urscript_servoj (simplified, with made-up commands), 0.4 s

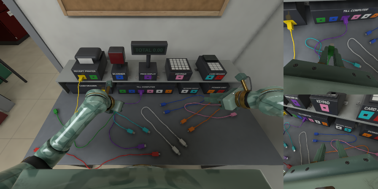R joints -10 75 -3 124 77 -47 15, 428 -332 196, 58 36 -73, 53 -85 1, 35. L joints 17 23 -34 121 50 -104 55, 435 123 120, 48 -20 -86, -37 -93 1, 18. Torso joints 400. Base. Head 0 53. Camera 120 0 629, 60 0 -80, 0 -100 0
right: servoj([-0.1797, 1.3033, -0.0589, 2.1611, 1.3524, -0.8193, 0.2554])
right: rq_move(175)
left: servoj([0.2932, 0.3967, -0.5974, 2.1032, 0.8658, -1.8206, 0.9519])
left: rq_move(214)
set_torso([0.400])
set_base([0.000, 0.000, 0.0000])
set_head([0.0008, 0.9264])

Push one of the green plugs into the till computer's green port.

left: servoj([0.3338, 0.2450, -0.6050, 1.8452, 0.5841, -1.7541, 1.1633])
left: rq_move(255)
set_base([0.000, 0.000, -0.0002])
